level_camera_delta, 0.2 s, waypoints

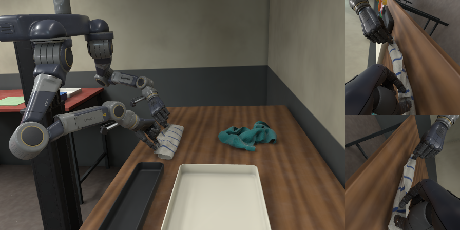R -93 463 1165, 56 82 -10, 24 -4 97, 7, tips 15 31 124, 16 62 125, 6 44 74, -10 40 66, -21 39 60. L -55 462 1402, 56 83 -7, 7 4 100, 7, tips 15 -31 125, 15 -63 125, 7 -43 74, -10 -40 65, -22 -40 59. Base. Camera 1351, -2 28 96, 100 6 0

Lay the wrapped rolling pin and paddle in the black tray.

R487485499505504517527t500478500i499523500m500499499l500500500 L488486506500496516528t500523500i500477500m500499499r500500500l500501501 B500500500
